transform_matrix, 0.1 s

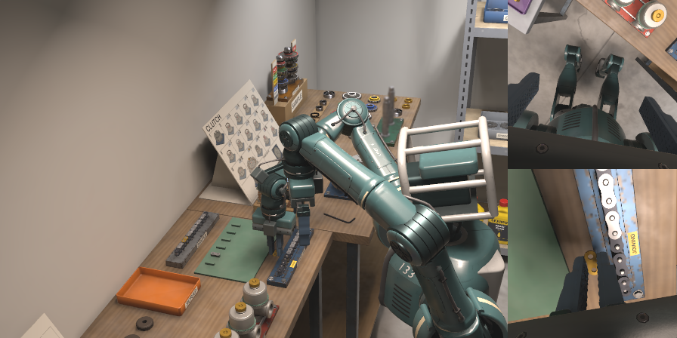R 391 -298 53, 0 0 -100, -92 39 0, 12. L 348 53 371, 0 0 -100, 0 -100 0, 110. Base. Camera 448 1205 1140, -1 -88 -48, -100 4 -6
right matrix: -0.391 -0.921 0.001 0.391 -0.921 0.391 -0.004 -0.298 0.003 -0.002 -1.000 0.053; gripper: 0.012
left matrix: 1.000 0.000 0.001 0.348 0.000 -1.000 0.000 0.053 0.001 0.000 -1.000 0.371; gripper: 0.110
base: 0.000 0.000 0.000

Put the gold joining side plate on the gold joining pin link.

right matrix: -0.389 -0.921 0.002 0.386 -0.921 0.389 -0.004 -0.296 0.003 -0.003 -1.000 0.053; gripper: 0.000
